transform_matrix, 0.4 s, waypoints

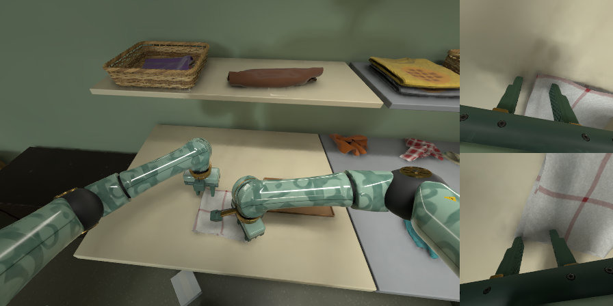R 360 -14 839, 3 2 -100, 87 49 4, 43. L 480 133 834, 0 -1 -100, 0 -100 1, 44. Base. Head 6 46. Camera 135 8 1406, 69 7 -72, 10 -99 0
right matrix: -0.493 0.870 0.033 0.360 0.870 0.492 0.023 -0.014 0.003 0.040 -0.999 0.839; gripper: 0.043
left matrix: 1.000 -0.003 0.004 0.480 -0.003 -1.000 -0.013 0.133 0.004 0.013 -1.000 0.834; gripper: 0.044
base: 0.000 0.000 0.000
head: 0.101 0.800

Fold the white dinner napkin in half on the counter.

right matrix: -0.427 0.904 0.035 0.359 0.904 0.426 0.024 -0.014 0.007 0.042 -0.999 0.848
left matrix: 1.000 -0.003 0.003 0.480 -0.002 -1.000 -0.009 0.133 0.003 0.009 -1.000 0.832
